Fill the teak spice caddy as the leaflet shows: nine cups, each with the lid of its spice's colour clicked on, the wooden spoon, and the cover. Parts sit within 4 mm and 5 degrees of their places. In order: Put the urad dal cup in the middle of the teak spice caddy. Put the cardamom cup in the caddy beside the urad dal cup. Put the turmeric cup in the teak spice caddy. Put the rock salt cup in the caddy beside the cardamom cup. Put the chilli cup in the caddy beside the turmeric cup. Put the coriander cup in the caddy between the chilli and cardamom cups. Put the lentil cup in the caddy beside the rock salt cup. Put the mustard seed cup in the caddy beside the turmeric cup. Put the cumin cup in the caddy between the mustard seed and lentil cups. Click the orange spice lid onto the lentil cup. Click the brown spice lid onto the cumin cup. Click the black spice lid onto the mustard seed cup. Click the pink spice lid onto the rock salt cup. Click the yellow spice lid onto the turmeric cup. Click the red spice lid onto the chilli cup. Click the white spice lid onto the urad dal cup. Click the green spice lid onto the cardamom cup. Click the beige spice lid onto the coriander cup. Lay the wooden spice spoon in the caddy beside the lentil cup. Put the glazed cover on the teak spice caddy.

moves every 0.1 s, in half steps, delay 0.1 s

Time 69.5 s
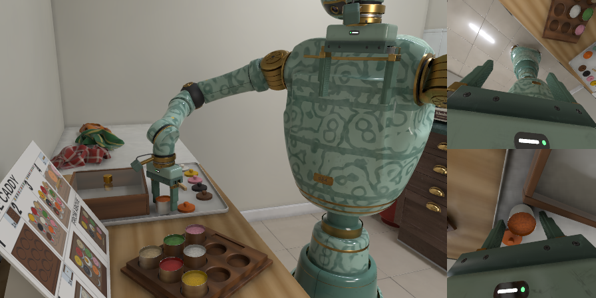C516 R459616492500600501425500567070e475541559 L561524413500600500430500571110e624483379

hold
R502498499498500501460
R503498501498500501460
R501500502500500500460
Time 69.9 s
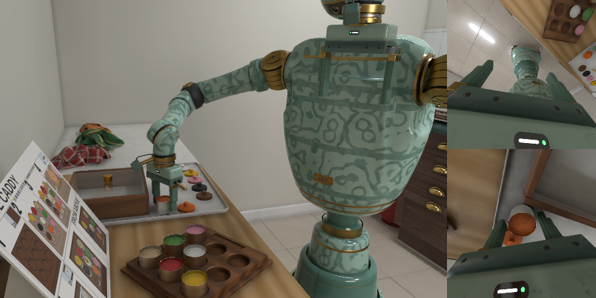C516 R459616492500600500425500567051e475541559 L561524413500600500430500571110e624483379

R500500500500500500490
R500496500500500500490
R500478500500500500490
R500456500500498500500
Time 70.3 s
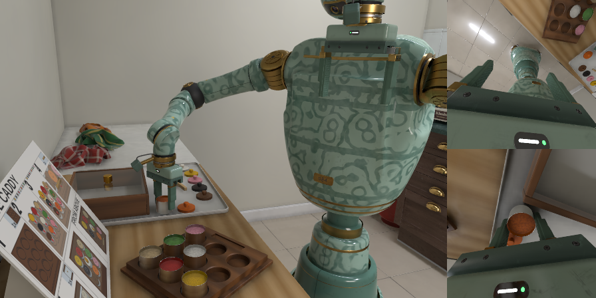C516 R459615492500600500425500567049e475541560 L561524413500600500430500571110e624483379

R500430500500492500500
R502412499500486500500
R507398492502480499500
R514392479502474499500
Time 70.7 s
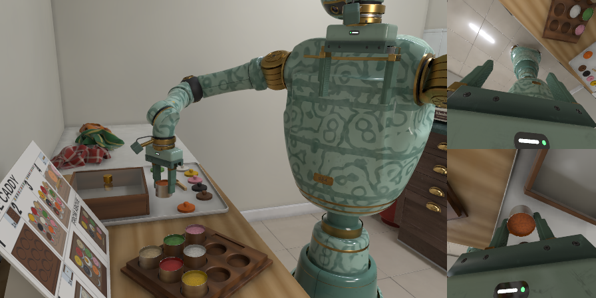C516 R459597491499600500420500560049e474534562 L561524413500600500430500571110e624483379

R530404454502472499500
R545424431500472500500
R556456413500472500500
R563480405500472500500
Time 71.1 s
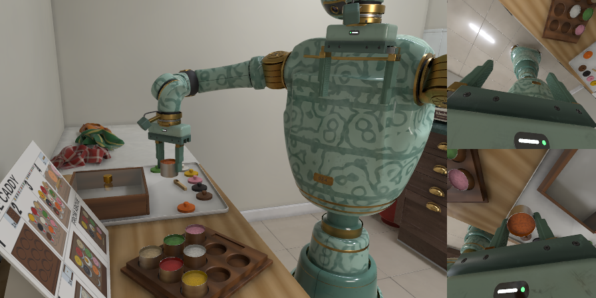C516 R466582481499600500410500544049e471530555 L561524413500600500430500571110e624483379

R565494402500470500500
R565498402499470498500
R565500402499472498500
R566502403500472500500
